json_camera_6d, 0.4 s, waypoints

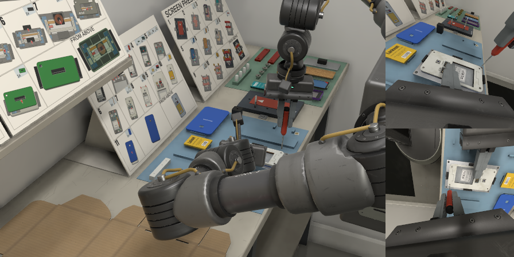R 231 -18 1511, -3 87 48, -100 -7 5, 14. L 137 54 1536, 19 -5 98, 97 15 -18, 0. Base. Camera 823, 4 -87 -49
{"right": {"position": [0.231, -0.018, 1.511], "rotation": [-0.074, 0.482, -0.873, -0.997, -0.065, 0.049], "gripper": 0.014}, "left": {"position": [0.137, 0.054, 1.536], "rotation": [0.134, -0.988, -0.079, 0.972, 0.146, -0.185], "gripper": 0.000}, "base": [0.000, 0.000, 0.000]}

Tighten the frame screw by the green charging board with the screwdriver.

{"right": {"position": [0.230, -0.009, 1.516], "rotation": [-0.017, 0.485, -0.874, -0.999, -0.038, -0.002], "gripper": 0.000}, "left": {"position": [0.136, 0.060, 1.539], "rotation": [0.136, -0.989, -0.062, 0.972, 0.146, -0.185], "gripper": 0.000}, "base": [0.000, 0.000, 0.000]}
